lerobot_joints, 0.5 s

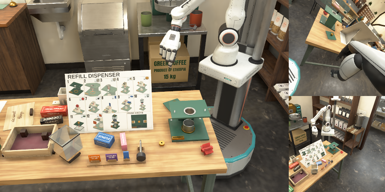R joints 60 -9 143 -114 -58 75, 335 -209 109, 3 -7 -100, 91 40 0, 27, tips 22 32 177, 21 100 178, 9 62 105, -14 57 94, -30 55 84. Torso joints 531. Base. Camera 1463 677 940, -56 -57 -61, -69 72 -3
{"j1.pos": 59.9, "j2.pos": -9.1, "j3.pos": 143.0, "j4.pos": -113.7, "j5.pos": -58.3, "j6.pos": 75.1, "grip.pos": 20, "thumb_x.pos": 21.6, "thumb_y.pos": 32.5, "thumb_z.pos": 176.6, "index_x.pos": 21.4, "index_y.pos": 100.1, "index_z.pos": 177.9, "middle_x.pos": 8.8, "middle_y.pos": 61.8, "middle_z.pos": 105.2, "ring_x.pos": -13.9, "ring_y.pos": 57.1, "ring_z.pos": 93.7, "little_x.pos": -30.0, "little_y.pos": 55.4, "little_z.pos": 84.4, "t1.pos": 531.2, "forward.pos": 0.0, "left.pos": 0.0, "turn_left.pos": 0.0}

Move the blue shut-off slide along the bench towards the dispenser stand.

{"j1.pos": 60.0, "j2.pos": -9.0, "j3.pos": 142.9, "j4.pos": -113.7, "j5.pos": -58.4, "j6.pos": 75.1, "grip.pos": 20, "thumb_x.pos": 21.9, "thumb_y.pos": 32.8, "thumb_z.pos": 176.5, "index_x.pos": 21.8, "index_y.pos": 100.1, "index_z.pos": 177.8, "middle_x.pos": 8.6, "middle_y.pos": 61.6, "middle_z.pos": 105.4, "ring_x.pos": -13.5, "ring_y.pos": 56.9, "ring_z.pos": 93.4, "little_x.pos": -30.3, "little_y.pos": 55.3, "little_z.pos": 84.4, "t1.pos": 531.2, "forward.pos": 19.2, "left.pos": -111.9, "turn_left.pos": 14.8}
